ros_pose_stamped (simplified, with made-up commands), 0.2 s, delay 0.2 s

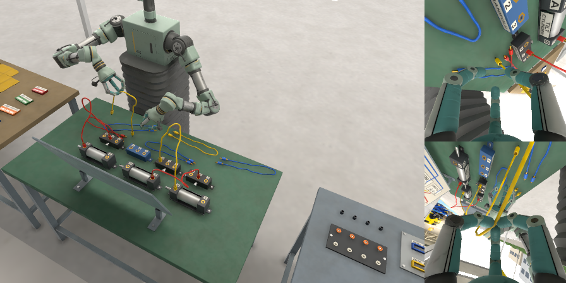R 410 62 289, 6 71 -71, -100 9 0, 6, tips 0 -11 132, 9 7 132, -10 6 132. L 395 186 113, 21 -58 -79, 95 -7 31, 40, tips 0 28 147, 24 -14 147, -25 -14 146. Base. Camera 1329 1013 1234, -64 -28 -71, -46 89 6
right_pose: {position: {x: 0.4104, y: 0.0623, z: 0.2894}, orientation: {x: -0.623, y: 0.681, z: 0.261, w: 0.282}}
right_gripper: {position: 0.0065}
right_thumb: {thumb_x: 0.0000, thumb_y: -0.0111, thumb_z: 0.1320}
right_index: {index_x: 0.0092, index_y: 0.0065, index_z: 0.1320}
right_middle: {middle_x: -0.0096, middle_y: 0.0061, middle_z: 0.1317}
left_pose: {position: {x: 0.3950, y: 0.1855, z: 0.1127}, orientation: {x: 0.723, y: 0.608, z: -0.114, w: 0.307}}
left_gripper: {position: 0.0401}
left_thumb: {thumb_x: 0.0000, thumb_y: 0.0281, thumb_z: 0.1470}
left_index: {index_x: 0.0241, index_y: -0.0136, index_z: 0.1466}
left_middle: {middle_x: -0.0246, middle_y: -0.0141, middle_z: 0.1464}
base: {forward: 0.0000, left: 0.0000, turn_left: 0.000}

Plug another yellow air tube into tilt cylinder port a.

right_pose: {position: {x: 0.4104, y: 0.0624, z: 0.2894}, orientation: {x: -0.624, y: 0.681, z: 0.261, w: 0.281}}
right_gripper: {position: 0.0000}
right_thumb: {thumb_x: 0.0000, thumb_y: -0.0077, thumb_z: 0.1300}
right_index: {index_x: 0.0047, index_y: 0.0034, index_z: 0.1290}
right_middle: {middle_x: -0.0056, middle_y: 0.0026, middle_z: 0.1291}
left_pose: {position: {x: 0.4127, y: 0.1523, z: 0.0828}, orientation: {x: 0.823, y: 0.465, z: -0.144, w: 0.293}}
left_gripper: {position: 0.0398}
left_thumb: {thumb_x: 0.0000, thumb_y: 0.0284, thumb_z: 0.1469}
left_index: {index_x: 0.0244, index_y: -0.0139, index_z: 0.1465}
left_middle: {middle_x: -0.0245, middle_y: -0.0141, middle_z: 0.1465}
